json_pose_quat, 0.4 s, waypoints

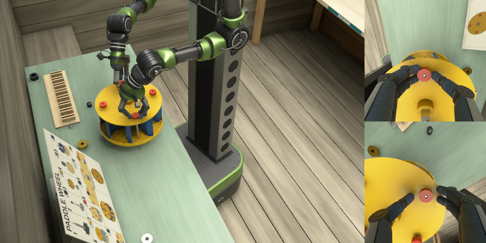R 367 -38 190, 0 0 -100, -75 -66 0, 43, tips 0 -31 145, 12 30 147, -12 30 147. L 433 151 189, 0 -1 -100, 90 -43 0, 22, tips 0 20 146, 12 -19 147, -12 -19 147. Base. Camera 978 1082 1230, -45 -54 -71, -77 64 -1
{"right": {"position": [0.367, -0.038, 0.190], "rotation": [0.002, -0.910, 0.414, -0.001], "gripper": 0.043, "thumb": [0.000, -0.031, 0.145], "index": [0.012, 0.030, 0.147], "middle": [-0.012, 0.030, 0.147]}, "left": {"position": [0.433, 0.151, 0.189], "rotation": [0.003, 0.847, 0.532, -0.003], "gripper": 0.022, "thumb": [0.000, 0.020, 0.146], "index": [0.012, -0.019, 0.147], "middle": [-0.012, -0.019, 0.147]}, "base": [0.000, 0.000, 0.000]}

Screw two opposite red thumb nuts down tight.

{"right": {"gripper": 0.044, "thumb": [0.000, -0.031, 0.146], "middle": [-0.012, 0.029, 0.147]}, "left": {"position": [0.433, 0.151, 0.187], "rotation": [-0.002, 0.897, 0.441, -0.003], "gripper": 0.004, "thumb": [0.000, 0.004, 0.139], "index": [0.012, -0.008, 0.142], "middle": [-0.012, -0.005, 0.141]}}
